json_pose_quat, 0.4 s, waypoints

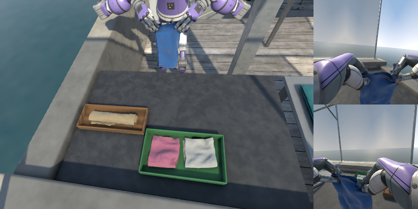R 518 -25 1127, 29 66 -69, 93 -1 38, 0, tips 11 38 125, 21 48 125, 5 52 127, -12 47 122. L 520 82 1126, 26 -71 -65, -93 1 -37, 0, tips 17 -47 121, 22 -59 126, 4 -57 124, -13 -53 122. Base. Camera 1305 132 1647, -51 -16 -85, -13 99 -11
{"right": {"position": [0.518, -0.025, 1.127], "rotation": [0.118, -0.603, -0.694, -0.375], "gripper": 0.000, "thumb": [0.011, 0.038, 0.125], "index": [0.021, 0.048, 0.125], "middle": [0.005, 0.052, 0.127], "ring": [-0.012, 0.047, 0.122]}, "left": {"position": [0.520, 0.082, 1.126], "rotation": [0.144, 0.586, -0.695, 0.390], "gripper": 0.000, "thumb": [0.017, -0.047, 0.121], "index": [0.022, -0.059, 0.126], "middle": [0.004, -0.057, 0.124], "ring": [-0.013, -0.053, 0.122]}, "base": [0.000, 0.000, 0.000]}

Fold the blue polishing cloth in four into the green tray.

{"right": {"thumb": [0.019, 0.069, 0.110], "index": [0.019, 0.030, 0.117], "middle": [0.005, 0.041, 0.121]}, "left": {"rotation": [0.144, 0.586, -0.696, 0.390], "thumb": [0.018, -0.064, 0.113], "index": [0.020, -0.042, 0.119], "middle": [0.004, -0.051, 0.122]}}
